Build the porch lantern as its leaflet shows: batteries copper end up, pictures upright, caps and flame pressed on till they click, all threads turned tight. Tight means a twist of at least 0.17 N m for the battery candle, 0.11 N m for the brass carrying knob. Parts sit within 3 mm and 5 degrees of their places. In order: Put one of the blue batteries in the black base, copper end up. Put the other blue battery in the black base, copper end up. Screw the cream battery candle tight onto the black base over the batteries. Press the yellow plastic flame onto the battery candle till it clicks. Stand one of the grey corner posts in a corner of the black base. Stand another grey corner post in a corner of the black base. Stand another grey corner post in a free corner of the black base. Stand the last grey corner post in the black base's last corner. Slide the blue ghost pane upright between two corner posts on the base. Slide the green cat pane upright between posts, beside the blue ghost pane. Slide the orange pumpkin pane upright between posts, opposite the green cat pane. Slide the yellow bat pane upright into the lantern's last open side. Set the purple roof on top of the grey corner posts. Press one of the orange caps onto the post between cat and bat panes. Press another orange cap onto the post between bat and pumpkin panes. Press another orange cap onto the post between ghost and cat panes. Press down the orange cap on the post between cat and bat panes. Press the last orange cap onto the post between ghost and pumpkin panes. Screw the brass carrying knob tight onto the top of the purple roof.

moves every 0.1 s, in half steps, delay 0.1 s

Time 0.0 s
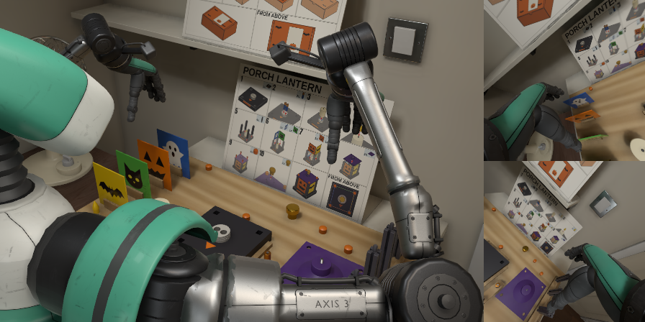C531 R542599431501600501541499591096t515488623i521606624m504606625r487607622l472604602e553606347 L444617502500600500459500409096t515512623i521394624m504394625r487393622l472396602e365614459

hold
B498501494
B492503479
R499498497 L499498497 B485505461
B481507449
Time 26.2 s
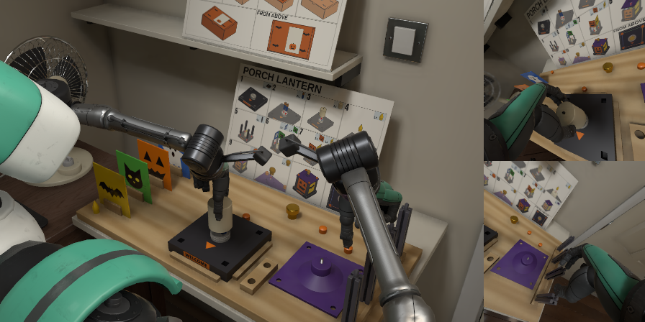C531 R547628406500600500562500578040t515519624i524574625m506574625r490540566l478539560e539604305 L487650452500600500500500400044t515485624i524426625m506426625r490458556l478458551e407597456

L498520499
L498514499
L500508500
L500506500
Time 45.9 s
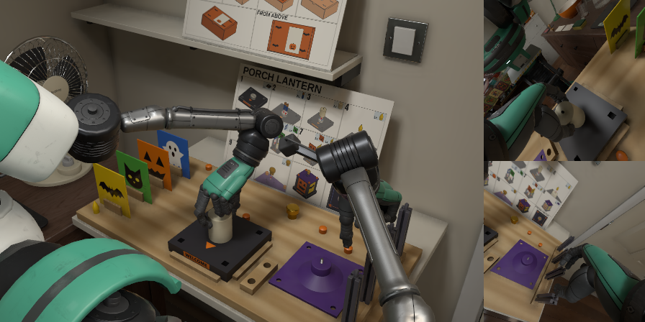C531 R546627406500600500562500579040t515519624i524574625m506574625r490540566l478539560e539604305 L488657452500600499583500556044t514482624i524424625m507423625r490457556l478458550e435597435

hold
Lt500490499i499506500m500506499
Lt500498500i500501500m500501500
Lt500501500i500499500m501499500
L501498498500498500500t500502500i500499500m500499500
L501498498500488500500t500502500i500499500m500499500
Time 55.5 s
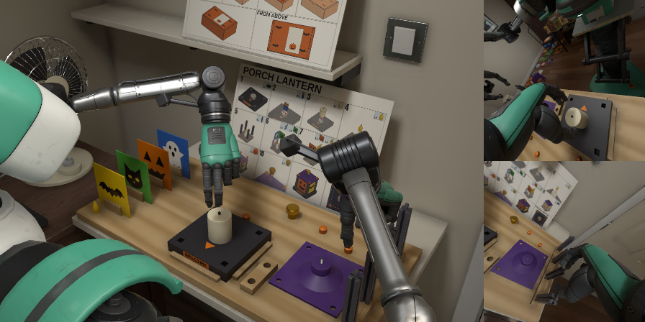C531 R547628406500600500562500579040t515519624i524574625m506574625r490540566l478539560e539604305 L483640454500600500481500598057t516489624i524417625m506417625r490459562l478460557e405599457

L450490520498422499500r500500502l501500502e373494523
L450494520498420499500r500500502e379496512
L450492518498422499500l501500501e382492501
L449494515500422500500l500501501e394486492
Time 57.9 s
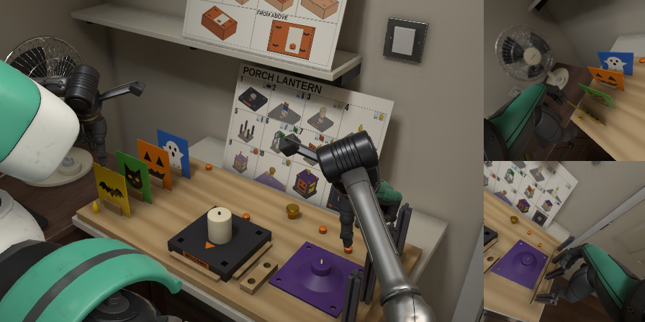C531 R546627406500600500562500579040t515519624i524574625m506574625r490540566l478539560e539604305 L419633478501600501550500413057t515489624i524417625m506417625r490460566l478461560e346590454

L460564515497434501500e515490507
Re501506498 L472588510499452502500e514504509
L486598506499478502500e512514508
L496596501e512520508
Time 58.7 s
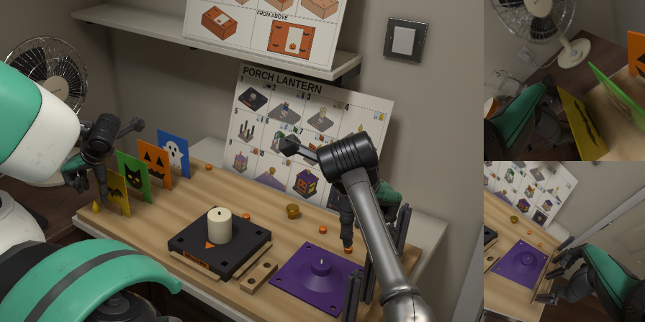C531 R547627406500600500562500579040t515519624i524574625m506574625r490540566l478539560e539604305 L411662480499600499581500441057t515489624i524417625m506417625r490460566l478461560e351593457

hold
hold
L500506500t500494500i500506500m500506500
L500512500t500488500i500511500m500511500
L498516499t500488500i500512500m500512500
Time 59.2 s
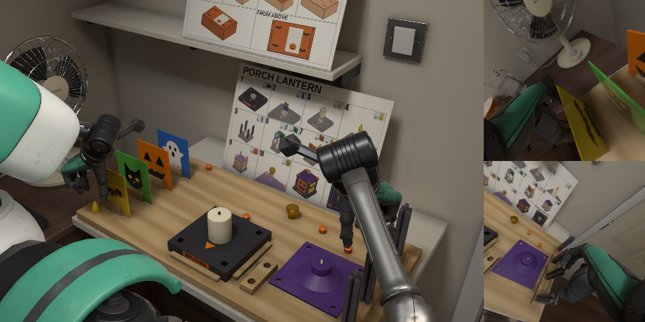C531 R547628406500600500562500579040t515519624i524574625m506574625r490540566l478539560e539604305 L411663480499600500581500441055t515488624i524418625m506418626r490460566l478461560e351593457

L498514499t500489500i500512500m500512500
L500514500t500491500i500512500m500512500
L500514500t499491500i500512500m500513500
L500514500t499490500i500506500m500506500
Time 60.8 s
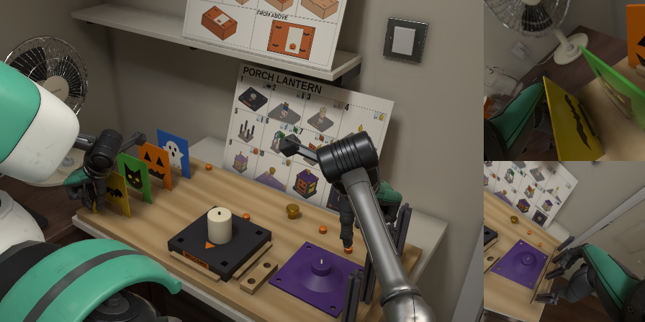C531 R547628405500600500562500578040t515519624i524574625m506574625r490540566l478539560e539604305 L411671480499600500581500441006t515465624i523443625m506443625r490460563l479461556e353596458

L498502499r500500497l500500498
L498480499
L500452500r500499497l500500498
L500420500e488470492
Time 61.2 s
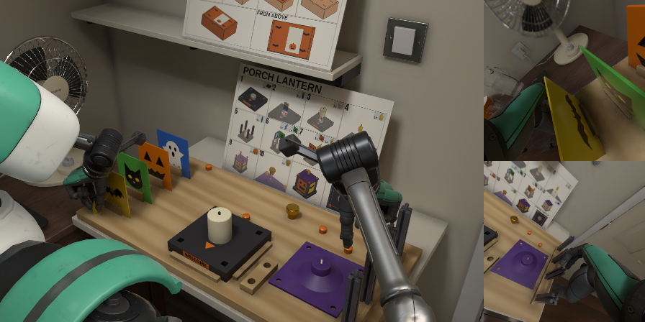C531 R547628406500600500562500578040t515519624i524574625m506574625r490540566l478539560e539604305 L411669480499600499581500441006t515464624i523443625m506443625r490460559l479461554e352595457

Re500502500 L501398498t501495499m500503499l500499499
L501388498500502500500r499499499
L506390495500504500500l500499500e495452488
L523392493500512500500t501496498i500502499m500502499r500499500e510428488
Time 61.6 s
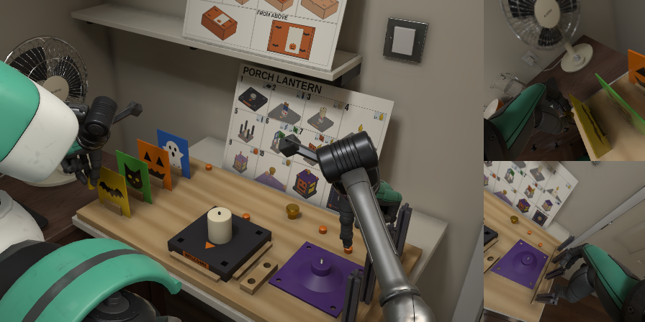C531 R546628406500600500562500578040t515519624i524574625m506574625r490540566l478539560e539604305 L411653480500600500581500441006t515464624i523443625m506443625r490459558l479460552e349590456

L538402485499522502500t501497499m500501499r500500501l500500501e523422488
L551426478499530502500t500498499r500500502l500500502e530440493
L560450477500536500500t500496499i499503499m500502499r500500502e532460498
L564474476498538499500t501493498i499504499m500503499r500500501l501500500e535476503
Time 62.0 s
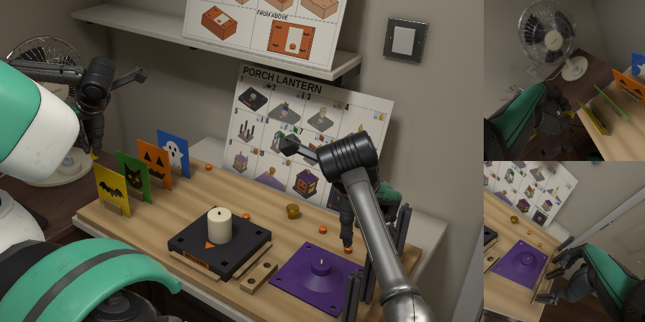C531 R547627406500600500562500579040t515519624i524574625m506574625r490540566l478539560e539604305 L419630477500600500571500429006t515465624i524443625m506443625r490458558l478459553e353575453

L564488476500538500500t501492498r500499498l500499499e534484505
L564496476500538500500l500499498e534486505
L564500476500540500500i499505499r500499498e532488504
L565500474500540500500t501494498e532490504
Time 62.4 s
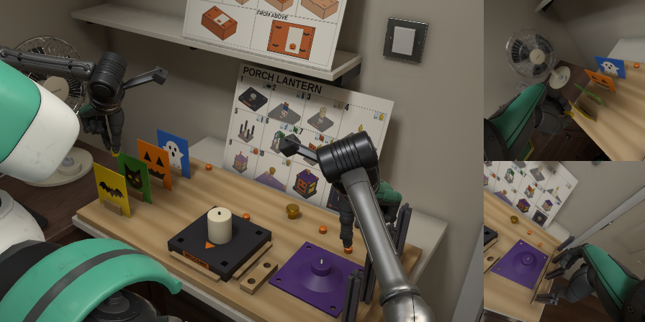C531 R547628406500600500562500578040t515519624i524574625m506574625r490540566l478539560e539604305 L432626472499600500548500413006t515464624i524443625m506443625r490458558l478459553e360571454

L563502474501538498500t501495499i499504499e535492503
L562500476499538497500t501496499i499503499m500502499e531492501
L562500476498538499500t500497499r500501501l501501501
L562502476500538500500t500498499i500502499m500501500r500501502l501501502
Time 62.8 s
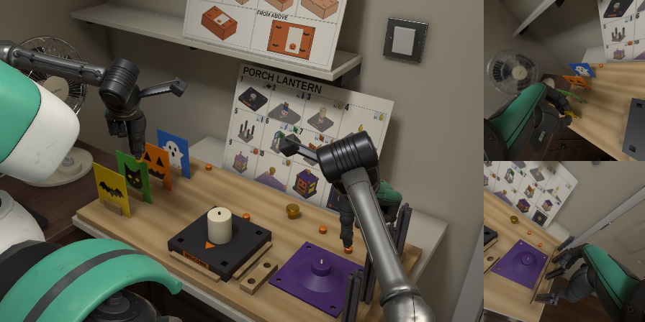C531 R547627406500600500562500578040t515519624i524574625m506574625r490540566l478539560e539604305 L446626467499600500521500402006t515464624i524443626m506443625r490457557l478458552e368569455

L565500474501538498500r500501503l501501503
L565500474501538498500t501498500i500501499r500501503
L562500476499538497500t501496499i499502499
L562500476499538497500t501495499i499503499
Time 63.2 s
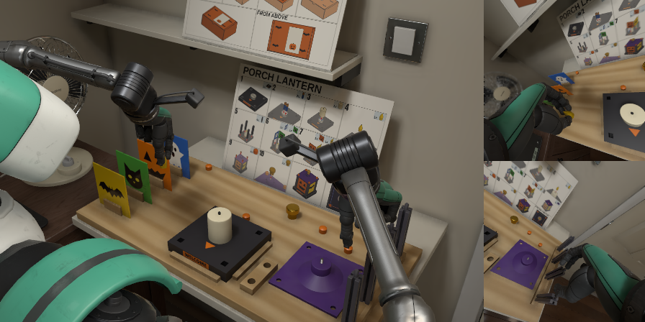C531 R547628406500600500562500578040t515519624i524574625m506574625r490540566l478539560e539604305 L460627462499600500493500400007t515465624i524443625m506443625r490459560l479460555e376568455

L562502476500538500500r500500499
L564500476500538500500m500502499l500500499
L564502476501538498500
L564508476501538498500t501497499
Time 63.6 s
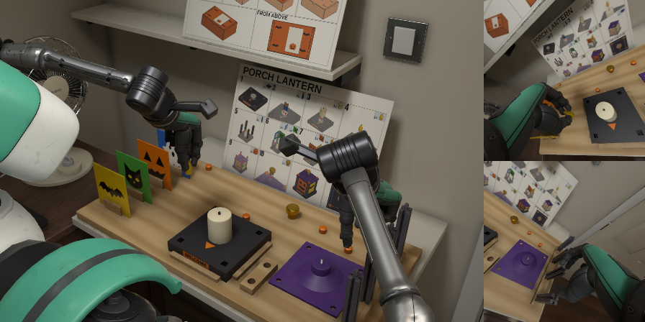C531 R546627406500600500562500578040t515519624i524574625m506574625r490540566l478539560e539604305 L474627456498600500466499406006t515465624i524443625m506443626r490459560l479460555e383569456

L560522477499538497500
L543556482499528497500i500502499m500501499r500500501l500500501e530526505
L524586491501514498500e520530509
L509588497501506498500t500495499i499503499e516534509
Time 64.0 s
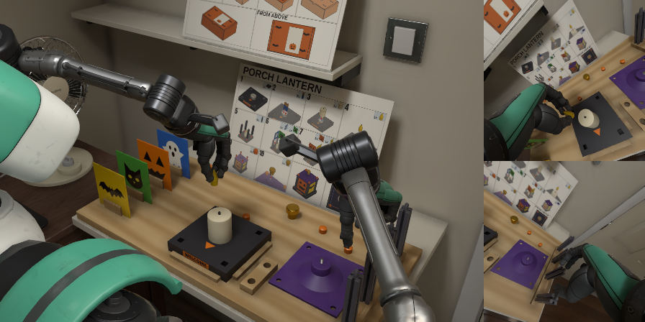C531 R547628406500600500562500578040t515519624i524574625m506574625r490540566l478539560e539604305 L486632452499600500443499418006t515465624i524443625m506444625r490459560l479460554e390573456

L500568500t500494498i499504499m500503499r499499499e511524506
L498538499t501492498i499505499r499499498l500500498e508514502
Lt501493498r500499497e499504502
Ll501499498
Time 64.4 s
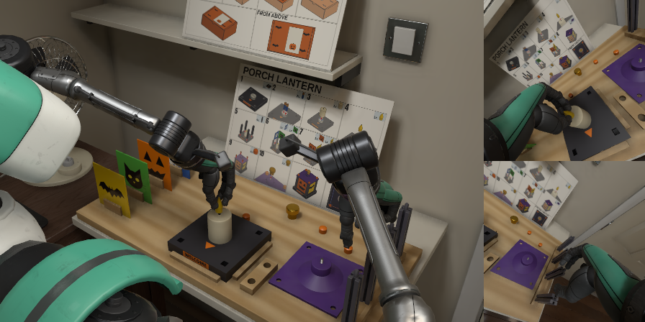C531 R547628406500600500562500578040t515519624i524574625m506574625r490540566l478539560e539604305 L487647451499600500441499419006t515464624i524444625m506443625r490459560l478460555e393578457

Lt501495499i499503499
Lt501497499i499502499m500502499
L499498502503500499500t501498500m500501500r500501502l500501501
L497496501503500497500t501498500r500501503l500501502
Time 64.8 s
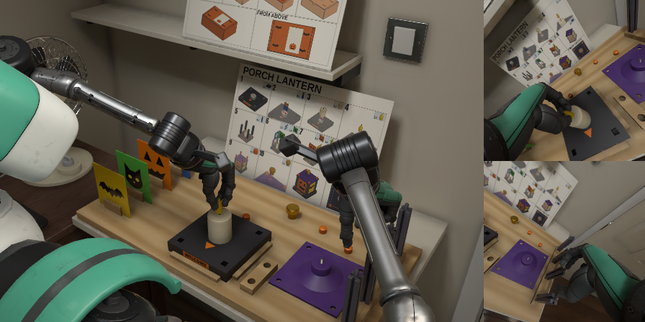C531 R546628406500600500562500579040t515519624i524574625m506574625r490540566l478539560e539604305 L487647451500600500441500419006t515464624i524444625m506443625r490458558l479459553e393578457

L498496499506500495500t501498500i500502500r500501503l500501503
Li500501500r500500503l500501503
L498500499503500499500t500499499
L500502500r500500502
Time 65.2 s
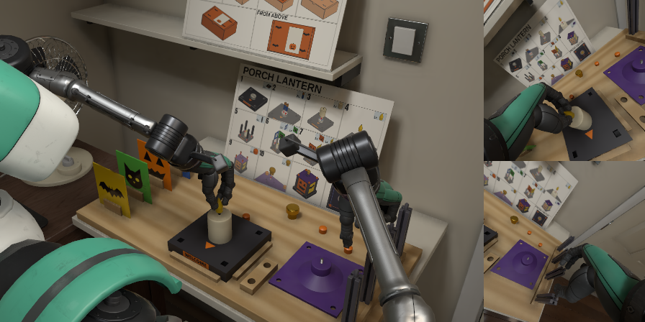C531 R546627406500600500562500578040t515519624i524574625m506574625r490540566l478539560e539604305 L487647451502600503441504420006t515465625i524443626m506443626r490459562l479460556e392578458

L500506500l501500501
L500508500
L500508500t500498500
L500506500t501496499
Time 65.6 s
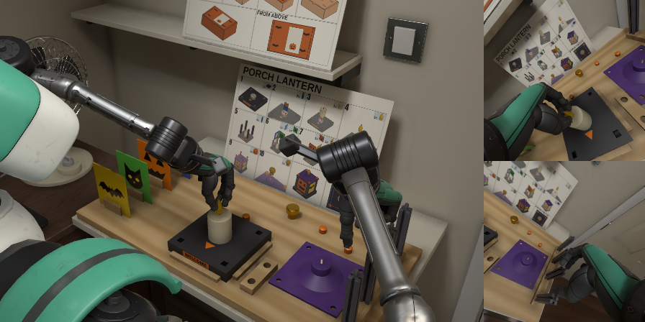C531 R547628406500600500562500578040t515519624i524574625m506574625r490540566l478539560e539604305 L487648451502600504441504420007t515466624i524443626m506444626r490459563l479461557e393578458

L498504499
Lt501497499r500500499l500500499
L500502500t500498500
Lt500499500
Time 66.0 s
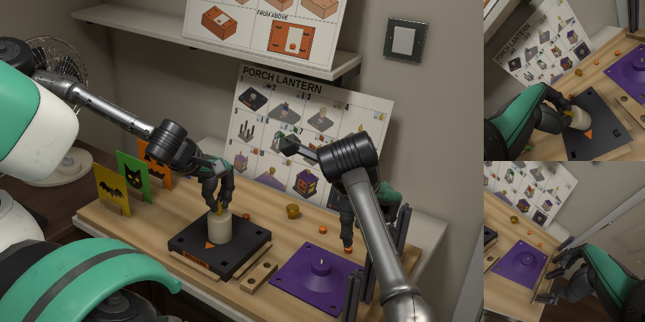C531 R547627406500600500562500578040t515519624i524574625m506574625r490540566l478539560e539604305 L487648451502600504441504420006t515465624i524443626m506444626r490459563l479461557e393579458

Lt500496499i499503499m500502499
L500500500t501489497i499506498m500504498
Lt502481493i498510496m500508496r499500498l500499498
L500502500t503478491i498511495m500510494r500500497
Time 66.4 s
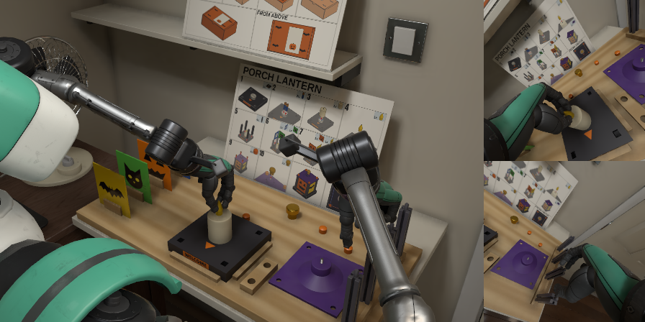C531 R547628406500600500562500578040t515519624i524574625m506574625r490540566l478539560e539604305 L487649451502600504441504419005t515465624i524444626m506444626r490459563l479461556e393579458

L500504500m499511494l500499498
L500508500i497511496m499512494r500499497l500499498
L500512500l500499498
L500516500t503480492i497512495r500499497l500499498
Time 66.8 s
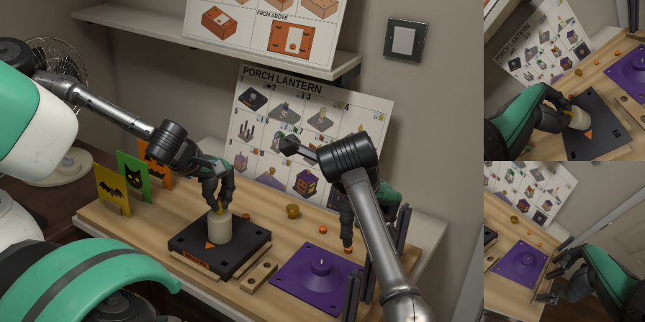C531 R546627405500600500562500578040t515519624i524574625m506574625r490540566l478539560e539604305 L487649451502600504441505420003t515462623i524444625m506443625r490459559l478459554e393579458

L498520499
L498522499
L500522500r499499499l500500499
L500522500i497511496
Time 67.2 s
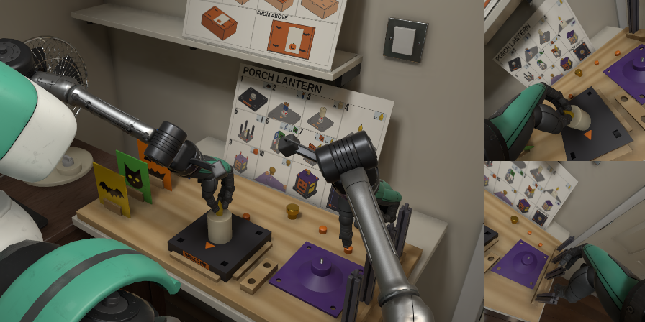C531 R546627405500600500562500579040t515519624i524574625m506574625r490540566l478539560e539604305 L487649451503600504441505420003t515462623i524444625m506443625r490458557l478458552e393579458

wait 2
L500516500t502483494i498510497m500510496
L500510500t502485495i499509497m500509496
L500506500t501487496i499508497m500508496
L500500500t501488496i498507497
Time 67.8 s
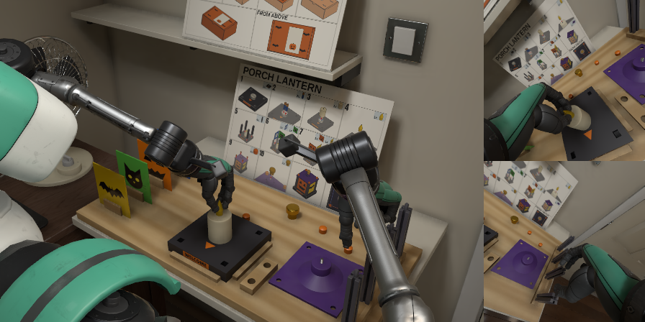C531 R546627405500600500562500578040t515519624i524574625m506574625r490540566l478539560e539604305 L487649451503600504441505419004t515463624i524444626m506444626r490457556l478458551e393580458

L500498500t501489497i498506498m499507497
L500496500i498505498m499506497
L500494500t501493498i499504499m500504498
L500492500
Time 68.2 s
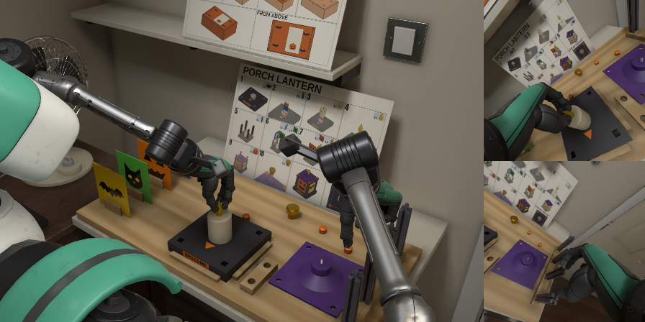C531 R547627406500600500562500578040t515519624i524574625m506574625r490540566l478539560e539604305 L487649451502600504441504420004t515463624i524444625m506444626r490457556l478458551e393579458

Lt501492498
Lt501491497m500505497
Lt501490497i499505498m500506497
hold
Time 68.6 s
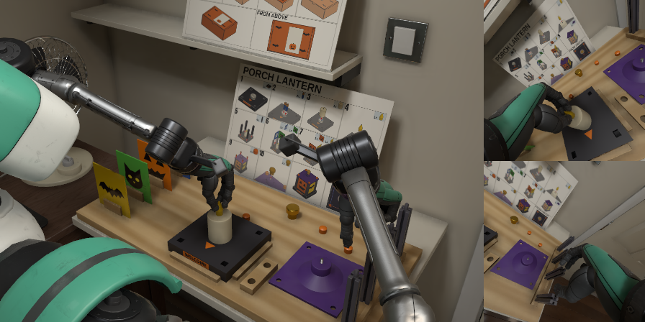C531 R547627406500600500562500578040t515519624i524574625m506574625r490540566l478539560e539604305 L487648451502600504441504420004t515463624i524444625m506444625r490457556l478458551e393579458

R503500503 Lt501493498i499503499m500503499
R517500518500498500500 L500500500t500498500i500501500m500501500
R535502536 L500502500t500501500i500499500m500499500
R555504557503498499500 L500504500t500502500i500499500m500498500
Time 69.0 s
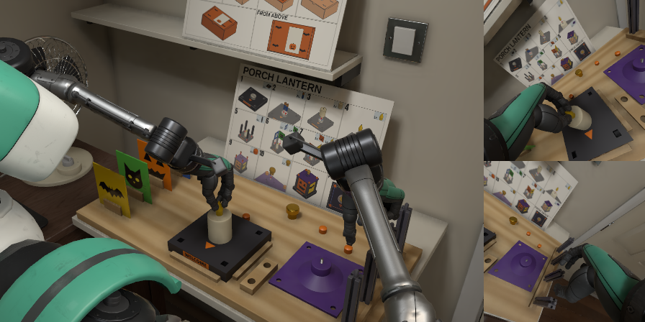C531 R549627408500600500561500579040t515519624i524574625m506574625r490540566l478539560e539604306 L487648451502600504441504420004t515463624i524444626m507444625r490457556l478458551e392579458

R569504574503498499500 Lt500502500i500498500m500497500
R575504580501496498500 L500502500t500503500i500497500m500497500
R577504583501496498500 L500496500t500506500i500493500m500494500r500501501l500501501
R577504581503498497500 L500476500t500511500i500488500m500489500r500502504l500500503
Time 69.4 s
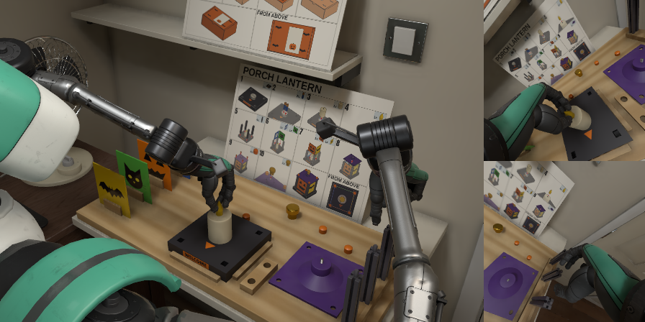C531 R564628424500600500559500580040t515519624i524574625m506574625r490540566l478539560e541608321 L487648451502600504441504420010t515466624i524441625m507441625r490457556l478458551e393579458

R572504577503498497500 L497452501t500514500i500485500m500486500r500501503l501501503e489476494
R555514559503498497500 L494428506t500510500r500501507l501503504e484466491
R535522536 L487412515i500495500l501502504e473466492
R518514516 L472422537l500500503e450478499
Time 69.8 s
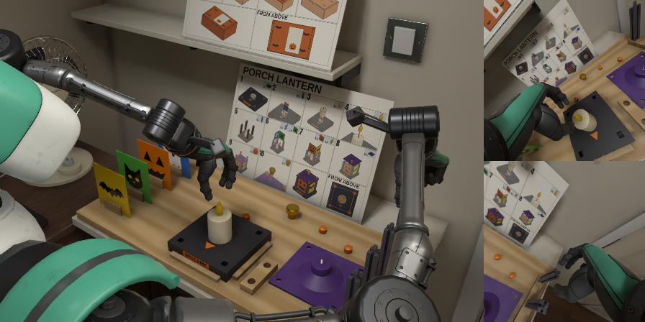C531 R577631438500600501558499582040t515519624i524574625m506574625r490540566l478539560e540608340 L486637453502600504441504419038t515480624i524426625m507427625r490459562l478461555e390575457

L454442561497500501500r500500502l500499503e432492504
R500500500501500498500 L442458576r500500502l501500502e427504504
L441462580e428508502
L441464580499500502500e433510500
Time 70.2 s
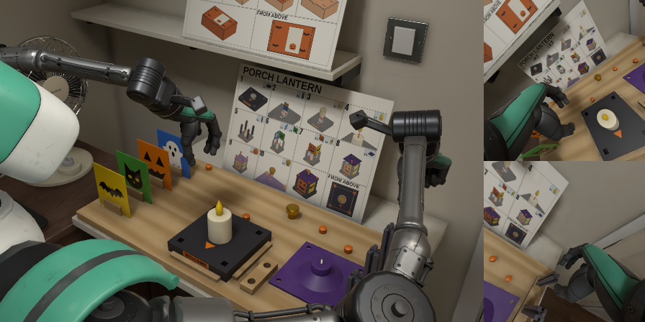C531 R578632439501600502558498582040t515519624i524574625m506574625r490540566l478539560e539609342 L478626463502600503441503419039t515481624i524426625m507426625r490459565l478461559e378573457

L441464580e440508496
L441464580497500501500
L441464580497500501500
L442464578
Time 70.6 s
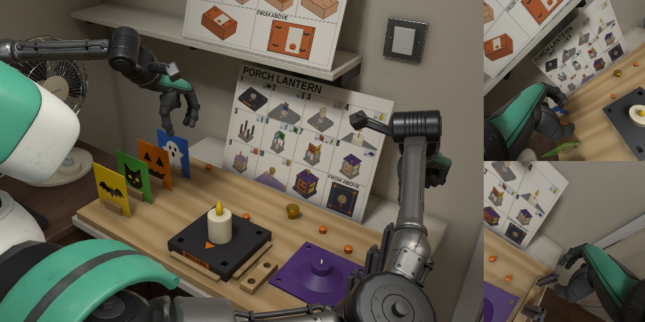C531 R579632440501600502558498581040t515519624i524574625m506574625r490540566l478539560e539609342 L464617483501600501441501419039t515481624i524426625m507426625r490459566l479461559e364575457

L445468575499500504500
L459484556e480504496
L475504534e487500496
L489508515e490500497
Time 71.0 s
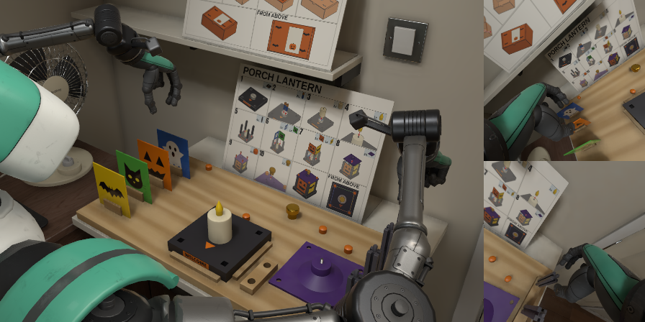C531 R578632440501600502558498581040t515519624i524574625m506574625r490540566l478539560e539609342 L454613497500600500441500420039t515481624i524426625m507426625r490459566l479461559e358577456

Le497506501
hold
hold
hold
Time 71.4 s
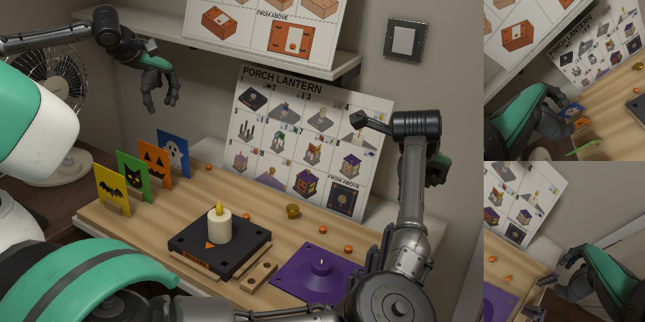C531 R578632440501600502558498581040t515519624i524574625m506574625r490540566l478539560e539609342 L453614498499600500441500420039t515481624i524426625m507426625r490459566l479461559e357578456

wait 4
R500518500t500505500i500495500m500496500
R500540500
R500558500m500496500
R500564500502500501500t500503500i500496500m500496500
